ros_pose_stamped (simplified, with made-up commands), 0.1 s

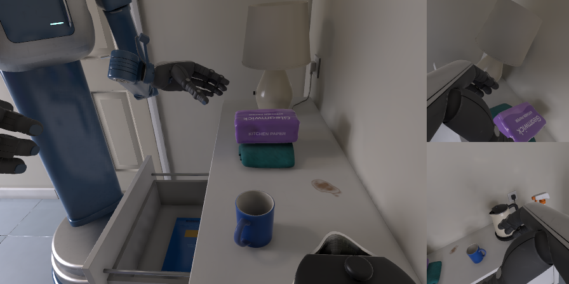R 714 -154 1151, -5 79 -61, 100 9 4, 136, tips 21 -16 175, 30 148 177, 6 149 178, -18 150 173, -40 147 146. L 512 354 1007, 79 39 -48, 44 -90 0, 130, tips 22 10 177, 30 -142 179, 5 -142 178, -18 -143 173, -39 -142 149. Camera 1152 -142 1281, -70 52 -49, 63 77 -8
right_pose: {position: {x: 0.7138, y: -0.1544, z: 1.1508}, orientation: {x: -0.599, y: -0.669, z: -0.310, w: 0.312}}
right_gripper: {position: 0.1363}
right_thumb: {thumb_x: 0.0213, thumb_y: -0.0155, thumb_z: 0.1753}
right_index: {index_x: 0.0299, index_y: 0.1485, index_z: 0.1770}
right_middle: {middle_x: 0.0056, middle_y: 0.1492, middle_z: 0.1779}
right_ring: {ring_x: -0.0178, ring_y: 0.1497, ring_z: 0.1727}
right_little: {little_x: -0.0399, little_y: 0.1471, little_z: 0.1458}
left_pose: {position: {x: 0.5115, y: 0.3539, z: 1.0065}, orientation: {x: -0.837, y: -0.194, z: -0.498, w: 0.118}}
left_gripper: {position: 0.1304}
left_thumb: {thumb_x: 0.0218, thumb_y: 0.0095, thumb_z: 0.1769}
left_index: {index_x: 0.0300, index_y: -0.1421, index_z: 0.1785}
left_middle: {middle_x: 0.0054, middle_y: -0.1421, middle_z: 0.1784}
left_ring: {ring_x: -0.0180, ring_y: -0.1431, ring_z: 0.1729}
left_little: {little_x: -0.0391, little_y: -0.1419, little_z: 0.1487}

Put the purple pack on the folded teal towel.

right_pose: {position: {x: 0.7140, y: -0.1546, z: 1.1507}, orientation: {x: -0.599, y: -0.669, z: -0.310, w: 0.312}}
right_thumb: {thumb_x: 0.0212, thumb_y: -0.0155, thumb_z: 0.1753}
right_index: {index_x: 0.0299, index_y: 0.1484, index_z: 0.1770}
right_middle: {middle_x: 0.0056, middle_y: 0.1491, middle_z: 0.1780}
left_pose: {position: {x: 0.5108, y: 0.3527, z: 1.0076}, orientation: {x: -0.834, y: -0.192, z: -0.503, w: 0.119}}
left_gripper: {position: 0.1306}
left_thumb: {thumb_x: 0.0218, thumb_y: 0.0101, thumb_z: 0.1765}
left_index: {index_x: 0.0300, index_y: -0.1417, index_z: 0.1786}
left_middle: {middle_x: 0.0054, middle_y: -0.1423, middle_z: 0.1784}
left_ring: {ring_x: -0.0181, ring_y: -0.1435, ring_z: 0.1729}
left_little: {little_x: -0.0391, little_y: -0.1421, little_z: 0.1486}
